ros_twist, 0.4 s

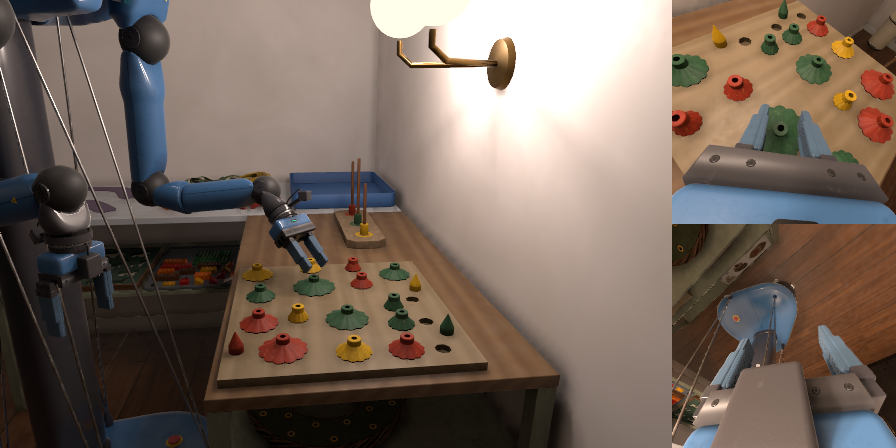R 202 -227 891, 0 0 -100, -8 -100 0, 94. L 519 130 880, 66 -39 -64, -50 -87 0, 42. Base. Camera 794 -829 1276, -22 93 -29, 97 23 1

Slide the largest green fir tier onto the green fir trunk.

right_twist: {linear: {x: 0.000, y: 0.000, z: 0.000}, angular: {x: 0.00, y: 0.00, z: 0.00}}
right_gripper: {position: 0.094}
left_twist: {linear: {x: 0.001, y: 0.000, z: -0.052}, angular: {x: 0.00, y: 0.00, z: 0.00}}
left_gripper: {position: 0.002}
cmd_vel: {linear: {x: 0.000, y: 0.000}, angular: {z: 0.000}}
